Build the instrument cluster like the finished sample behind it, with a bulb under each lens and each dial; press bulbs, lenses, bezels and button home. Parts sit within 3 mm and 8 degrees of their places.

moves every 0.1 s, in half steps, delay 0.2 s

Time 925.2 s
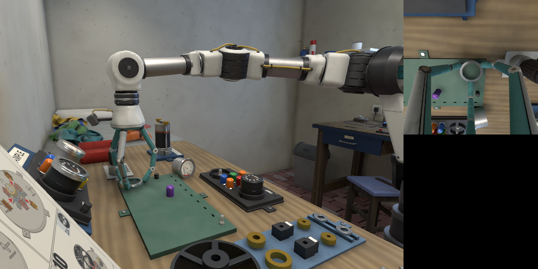C512 R452562400500600500503500600055t500468699i530517699m470517699e525481453

R594464484
R617464480
R627466478
R629470479
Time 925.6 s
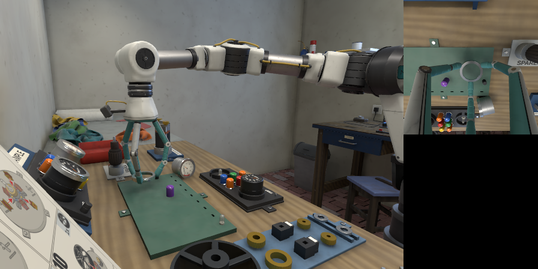C512 R466556398499600500503500600055t500468699i530517699m470517699e527475463

R629474477e518474545
R629476477
R629478477
R629478477
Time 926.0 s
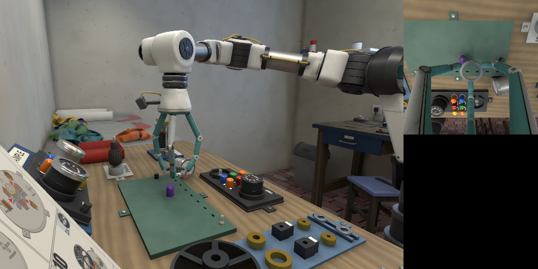C512 R488552394499600500503500600055t500468699i530517699m470517699e531470472

R628480476
R629484477e510480513
R627486478
R615490480
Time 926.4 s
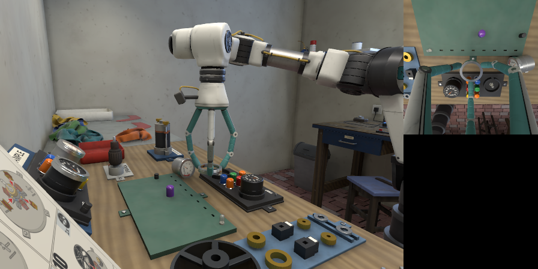C512 R507549391499600500503500600055t500468699i530517699m470517699e533468475

R597496483
R566502487
R543506492
R523508497
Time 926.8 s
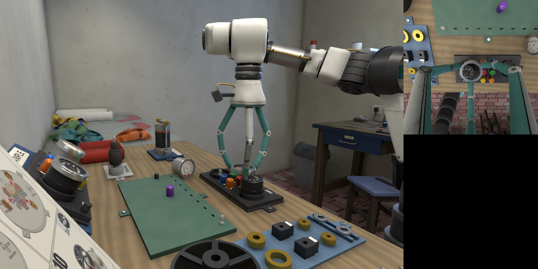C512 R527548387500600500503500600055t500468699i530517699m470517699e533464475

R512510498
hold
hold
hold
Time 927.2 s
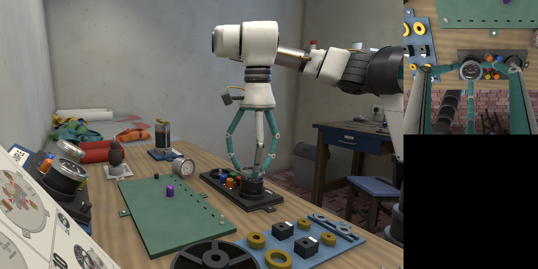C512 R530549387500600500503500600055t500468699i530517699m470517699e533465474

R503506497
R502514494
R502518494
R502516496
R503510499
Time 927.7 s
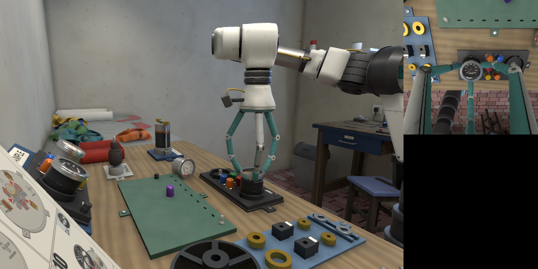C512 R530551386500600500503500600055t500468699i530517699m470517699e533466474

R504506500
hold
R503500499
hold
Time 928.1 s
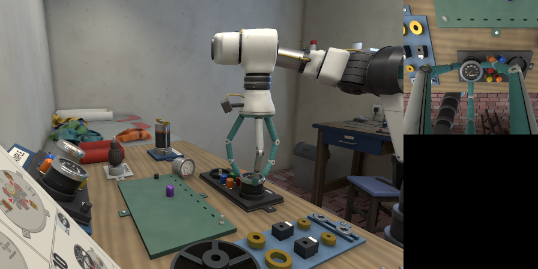C512 R530553386500600500503500600055t500468699i530517699m471517699e532467474

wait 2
Rt500507499i489494498m511494498
Rt500502499i496498499m504498499
Rt500499500i501500500m499500500
Rt500499500i501501500m499501500
Rt500498500i502501500m499501500
Rt500498500i502501500m498501500
Rt500497500i503502500m497502500
Rt500497500i502501500
Rt500497500
hold
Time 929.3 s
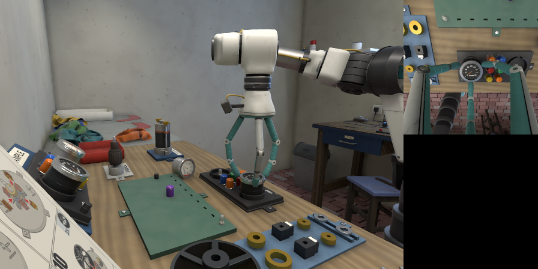C512 R530553386500600500503500600065t500463699i534520699m466520699e532467474

hold
R503490499
R502482501
R502478501
R502480501
hold
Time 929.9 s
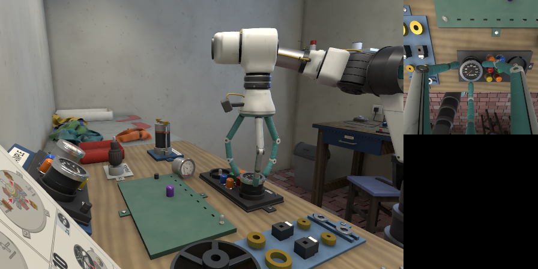C512 R530551386500600500503500600065t500461699i534520699m466520699e533466474

hold
hold
hold
Rt500504500i496498500m504497500
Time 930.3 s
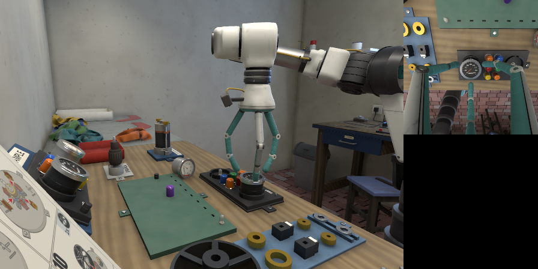C512 R529550387500600500503500600065t500461699i534520699m466520699e533465474

hold
Ri496498500
Rt500504500i496498500m504498500
Ri496498500m504498500
Rt500504500i497498500
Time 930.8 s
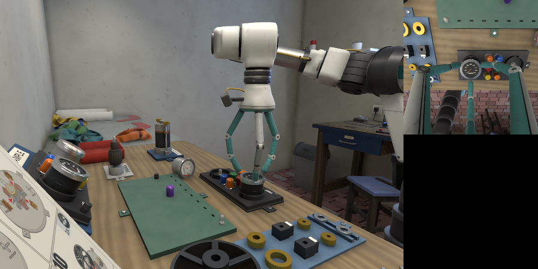C512 R529550387500600500503500600056t500466699i530518699m470517699e533465474

Rt500509498i487492497m513492497
Rt500501500i499499500m501499500
R503502499t500508498i489493497m511493497
R503510497t500496502i506503502m494504502
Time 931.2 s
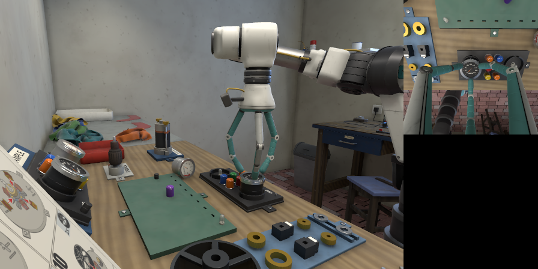C512 R529550387500600500503500600036t500474698i520512698m480511698e533465474

R503524497
R503538497
R504542500t500495501i506503501m494503501e494514498
R502542501502500501500t500494501i507503502m492503502
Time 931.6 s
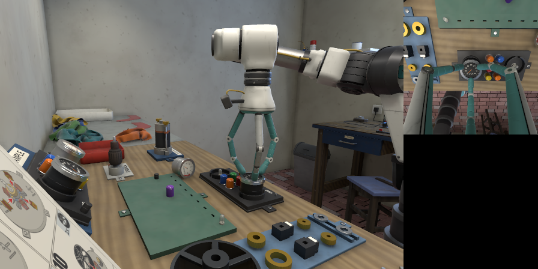C512 R530551386500600499504501600037t500474698i521513698m479513698e533466474

Rt500492502i508503503m491503503
Rt500491503i509503504m490503504
Rt500490503i510503504m489503504
Rt500489504i511504505m488503505
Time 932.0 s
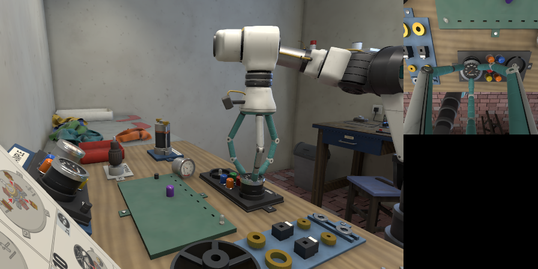C512 R530551386499600499504501600037t500475697i521514697m479514696e533465474

R504528502t500482504i517507505m481507505
R504508502t500477503i521509504m477509505
R504496502t500475503i523510504m475510505
R502488501t500492501i524511504m474511505
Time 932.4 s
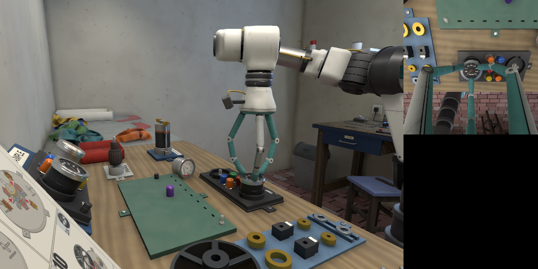C512 R530551386499600499504501600047t500463700i523514698m478514697e533465474

R504486502t500507499i507504500m481508502
Rt500510499i492497499m506498499
Rt500507499i488495498m513495498
Rm514495498
